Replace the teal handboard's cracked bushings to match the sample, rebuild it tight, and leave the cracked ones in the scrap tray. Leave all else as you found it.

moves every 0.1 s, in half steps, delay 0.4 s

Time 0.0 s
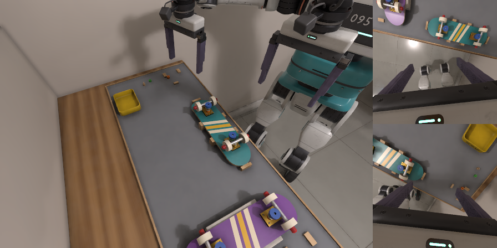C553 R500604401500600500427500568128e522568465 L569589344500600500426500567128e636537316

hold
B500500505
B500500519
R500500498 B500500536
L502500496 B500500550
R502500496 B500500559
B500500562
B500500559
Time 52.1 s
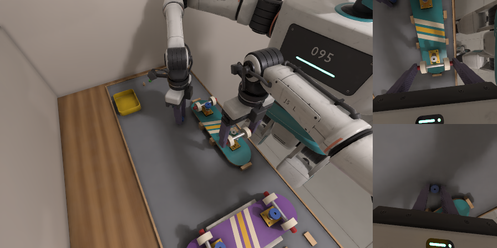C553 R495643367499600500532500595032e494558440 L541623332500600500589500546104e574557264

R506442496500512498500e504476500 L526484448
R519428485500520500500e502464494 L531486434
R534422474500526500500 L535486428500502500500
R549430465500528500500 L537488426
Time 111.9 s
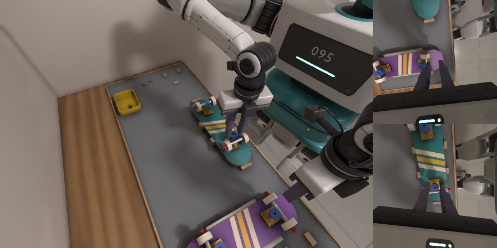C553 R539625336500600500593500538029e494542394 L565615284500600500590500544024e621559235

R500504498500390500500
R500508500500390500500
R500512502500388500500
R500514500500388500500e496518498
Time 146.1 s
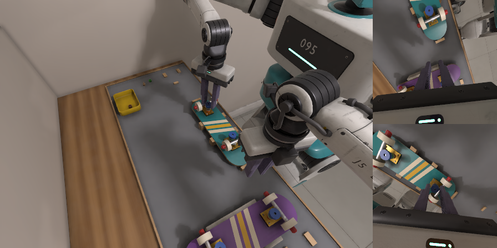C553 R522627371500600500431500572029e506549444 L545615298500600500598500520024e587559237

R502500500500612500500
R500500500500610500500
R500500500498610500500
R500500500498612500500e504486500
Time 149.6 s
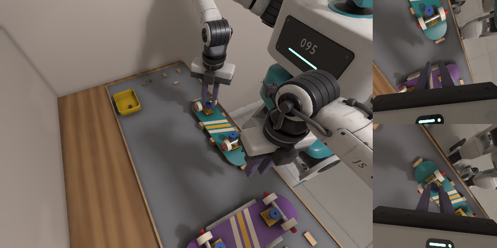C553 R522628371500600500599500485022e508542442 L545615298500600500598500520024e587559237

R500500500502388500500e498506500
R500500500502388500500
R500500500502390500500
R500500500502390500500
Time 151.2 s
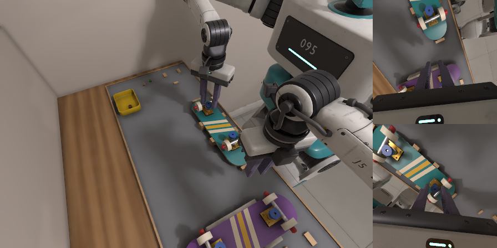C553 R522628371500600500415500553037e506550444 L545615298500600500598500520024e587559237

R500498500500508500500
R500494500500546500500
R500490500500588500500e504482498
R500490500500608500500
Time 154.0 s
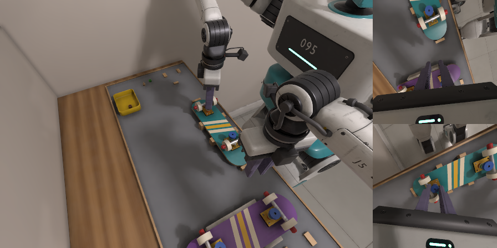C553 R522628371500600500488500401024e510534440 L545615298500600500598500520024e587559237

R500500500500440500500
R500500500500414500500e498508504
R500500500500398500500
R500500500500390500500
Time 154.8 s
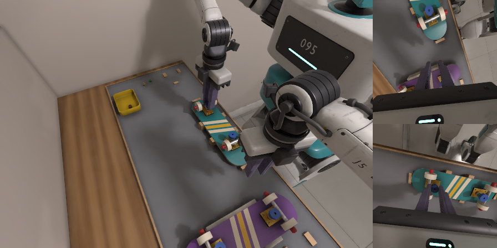C553 R522628371500600500566500425024e509538442 L545615298500600500598500519024e587559237

R500500500500388500500
R500500500500388500500e498510502
R500500500500388500500
R500500500500388500500
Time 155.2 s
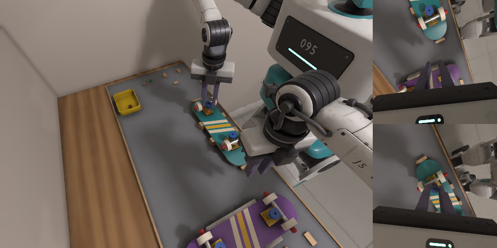C553 R522628371500600500600500502024e508541442 L545615298500600500598500520024e587559237

R500500500500388500500e498508500
R500500500500388500500
R500500500500388500500
R500500500502390500500
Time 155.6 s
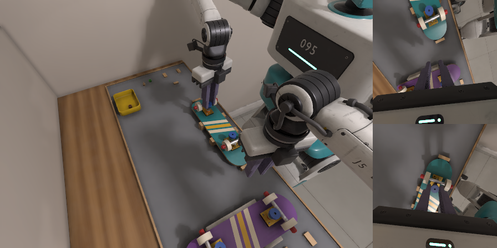C553 R522628371500600500564500577024e507544443 L545615298500600500598500520024e587559237

R500500500502390500500e496508498
R500500500500388500500
R502500500500388500500e498508500
R502498500500388500500
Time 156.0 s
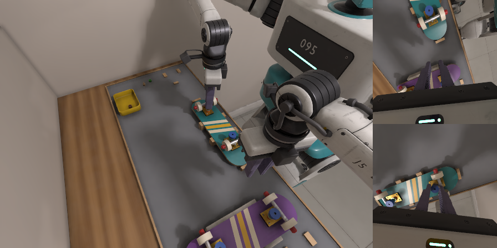C553 R522628371500600500484500599024e506547443 L545615298500600500598500520024e587559237

R500496500500390500500
R500494500500406500500e500502500
R500494500500426500500
R500496500500458502500
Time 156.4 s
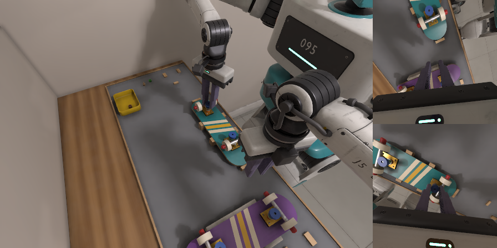C553 R522627371500600500415500552024e506549444 L545615298500600500598500519024e587559237

hold
hold
R500492500
R500484500500502500500
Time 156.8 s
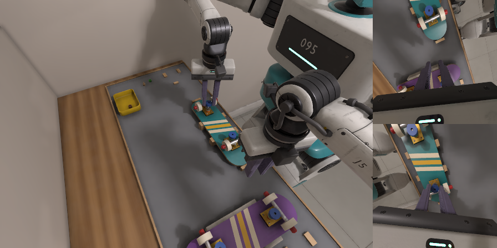C553 R522626371500600500400500499024e506549444 L545615298500600500598500520024e587559237

R498476500500514500500
R494472498500532500500
R483478491500550498500
R467490484500564498500e501486486
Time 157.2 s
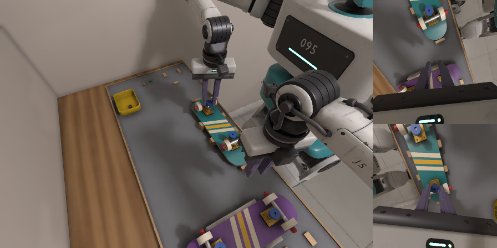C553 R522624371500600500400500499024e506549444 L545615298500600500598500520024e587559237

R452498477500570500500e497488480
R436500471500570502500e494494474
R428504467500570500500e492498469 L497500510500498500500
R422508464500570500500 L494500522500496500500
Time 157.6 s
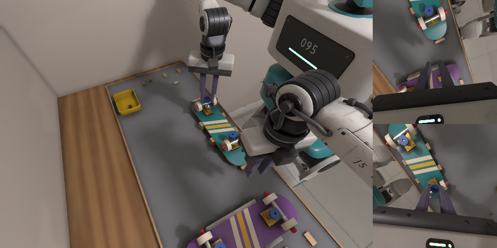C553 R518620369501600500406501535024e507546443 L545615298500600500598500520024e587559237

R420510464500570502500 L487500541500494500500
R422512464498570504500 L480500561500492500500
R422514464498570504500 L474500578500492500500
R422518464500570502500 L472500590500492500500
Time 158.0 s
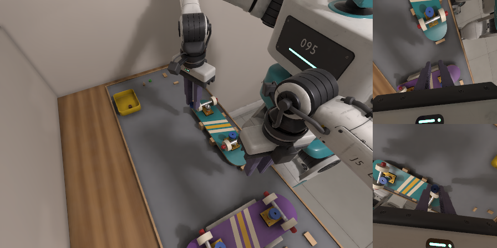C553 R502621362501600501438500579024e505545436 L544615301500600500598500521024e585558238

R424524465500570502500e494510445 L471500594500492500500
R426530465498568502500e496514448 L471500596500492500500
R434538469498554502500 L471502596502492500500
R446546474500538502500 L471504596502492500500e446488580
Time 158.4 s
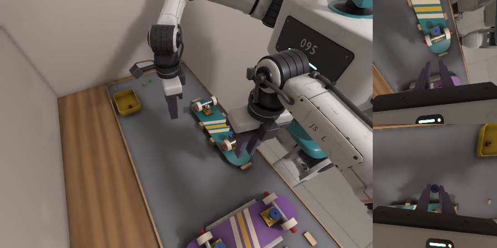C553 R485624354501600501488499599024e503548426 L539615317500600500596500527024e569557249

R465552483500520502500 L471504596502492502500
R484552493 L471504594502492502500
R494542498 L471506594502492502500
R500530500500500502500 L471508594502492502500
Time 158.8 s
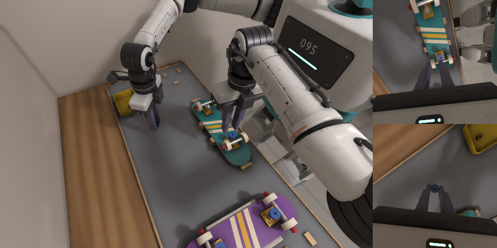C553 R471632347501600500530499595024e502553413 L532616339501600500594499533024e554554268

R502522500 L474510582502492500500
R500516500 L479514567502492500500
L485514543502494502500
L490514523500496502500
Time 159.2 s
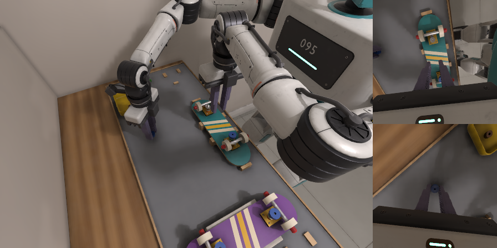C553 R469642346500600500533500594024e502558411 L526617360500600500592500539024e545554288

hold
hold
L500500500
hold
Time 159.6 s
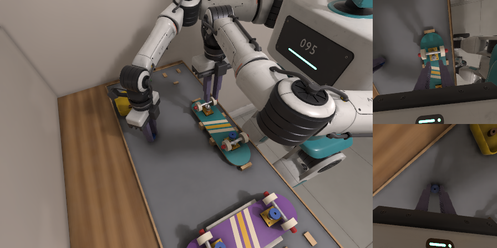C553 R469644346500600500533500594024e502559411 L522620370500600499590500543024e543556299

hold
L500506500
L498514500502498500500
L496526500e500504494
L496534498500498500500e498512502
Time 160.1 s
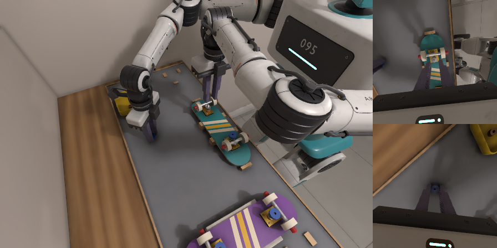C553 R469644346500600500533500594024e502559411 L522620371500600500590500543024e543556299

L498536500e498518502
L500536500
L500526500
L498516500
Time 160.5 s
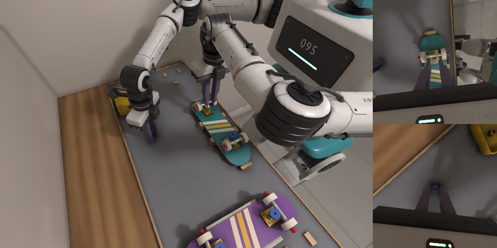C553 R469643346500600500533500594024e502559411 L521625371500600500590500545024e543558298

hold
hold
L500500500500500500477
hold
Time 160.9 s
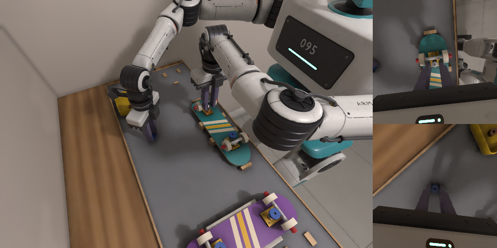C553 R469644346500600500533500594024e502559411 L521631371500600500589500545024e543561298

hold
hold
hold
hold
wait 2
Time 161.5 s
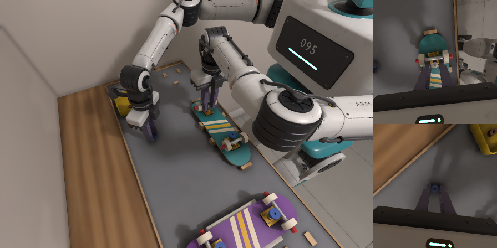C553 R469644346500600500533500594024e502559411 L521632371500600500589500545017e543561298

R500500500500500500514 L500488500
R500500500500500500508 L500476500
L500466498
L502458498
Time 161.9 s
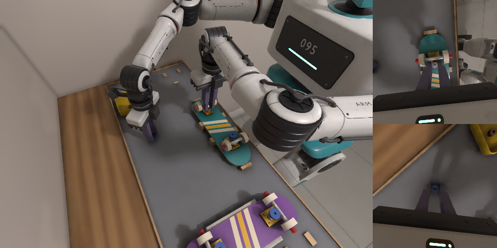C553 R469644346500600500533500594024e502559411 L521632371500600500589500545017e543561298

L507464484
L516474469
L526478446
R500498500 L535478426e519484425
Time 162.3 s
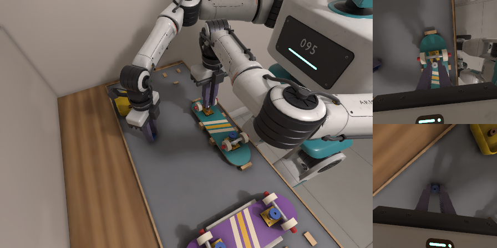C553 R469644346500600500533500594032e502559411 L521625370500600500589500545017e543558298

R500488500 L542478415e528482414
R502476500500502500489 L547480409
R512464505500508500500 L547482407498502498500
R523454512500514500500 L545484407
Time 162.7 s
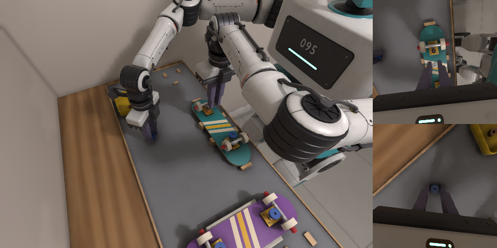C553 R469643346500600500533500594032e502559411 L527619359499600501589500545017e546555286

R547450521500522500500 L547486407
R572454531500530498500 L547490409
R585460540500534498500e510456561 L542496417
R591464543500534498500e514456559 L535502430
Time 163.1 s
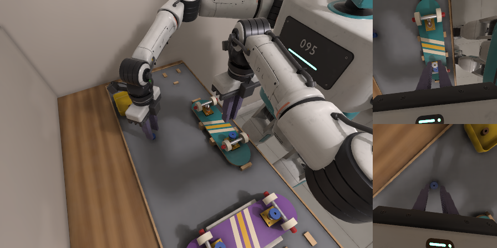C553 R471636347499600500538500592032e502554414 L537615339499600501590500544017e555553266

R593470543500534498500e516462555 L523508454
R593474545500534498500 L512510475
R595478545500534496500 L505508490
R595482545500534496500
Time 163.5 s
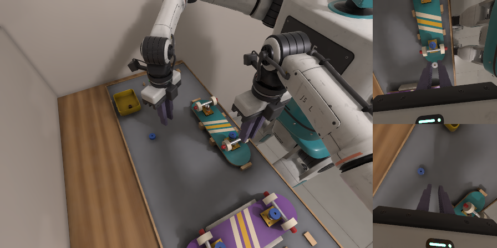C553 R489626355499600500560501580021e504545428 L546614321499600501590500544017e569555249

R585488540502534498500 L500500500
R574496533502534498500e515480521
R551504522500528496500e511484513
R527510512500520496500e504496506
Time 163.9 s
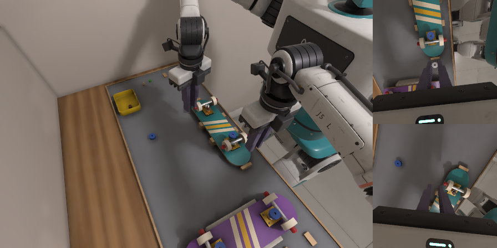C553 R509621365499600499578501562021e508539439 L548615317500600500590500544017e572556247

R512508507
hold
R500500500500500500500
hold
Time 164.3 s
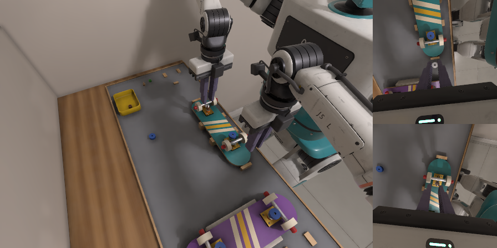C553 R521621370500600499590500544021e510536443 L548615317500600500590500544017e572556247

hold
R500510500
R502524500
R504536500
R502542500
R502536500
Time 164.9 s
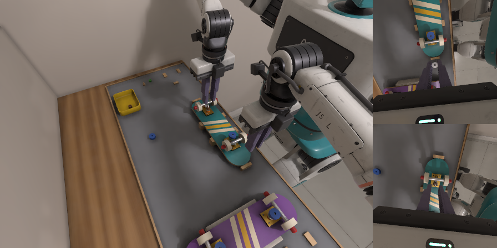C553 R521622371500600500590500544021e510536443 L548615317500600500590500544017e572556247

R502524500
R500512500
hold
hold
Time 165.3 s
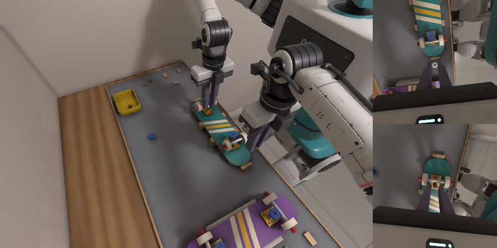C553 R522630371500600500590500544021e508540441 L548615317500600500590500544017e572556247

R500500500500500500479
hold
hold
hold
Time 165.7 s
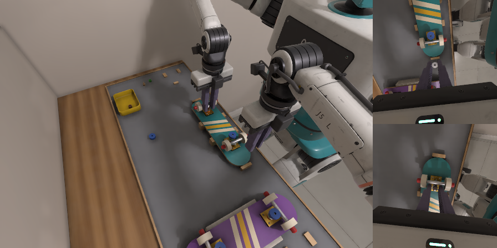C553 R522632371500600500590500544021e507541441 L548615317500600500590500544017e572556247

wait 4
R500488500
R500476500
R500466500
R500460500
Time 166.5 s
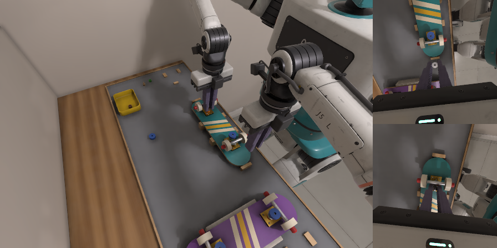C553 R522632371500600500590500544013e507541441 L548615317500600500590500544017e572556247

R492464501
R479476507
R457488511e507498517
R435494517
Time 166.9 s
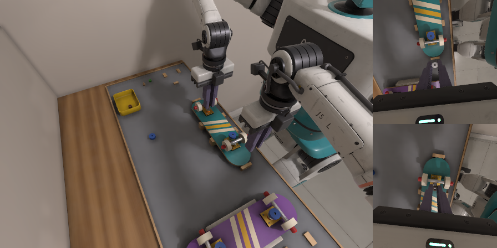C553 R522627371500600500590500544013e509538442 L548615317500600500590500544017e572556247

R418498522
R406502525
R402504527502500502500
R402504525
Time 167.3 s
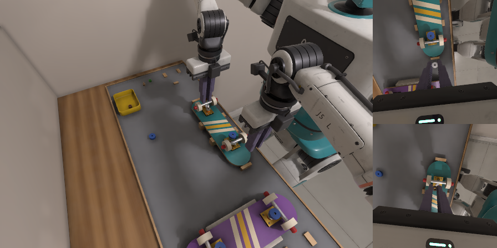C553 R515622372500600500590500544013e510538447 L548615317500600500590500544017e572556247

R402504525e498508502
R402506527e494508494
R402506525e491512487
R402508525e487516481
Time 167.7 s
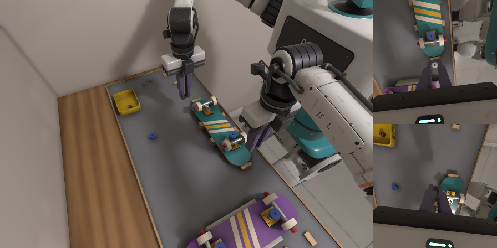C553 R494622378501600500590499544013e510543450 L548615317500600500590500544017e572556247

R402510525e486516475
R402510525
R402510523
R404512523
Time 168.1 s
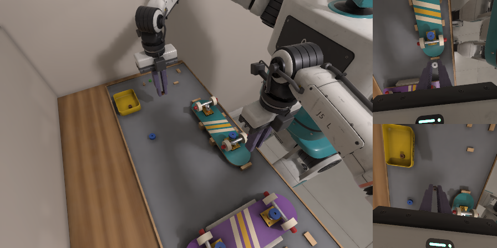C553 R472623383501600500590499544013e508545447 L548615317500600500590500544017e572556247

R414516520
R429518517
R451516509
R474514504
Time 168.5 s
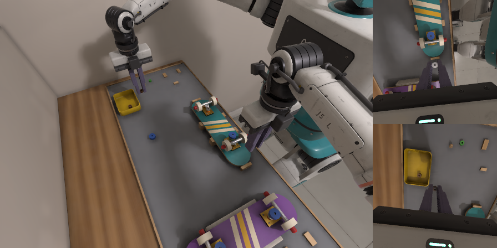C553 R451626389501600500590499544013e504550438 L548615317500600500590500544017e572556247

hold
hold
R500500498
hold
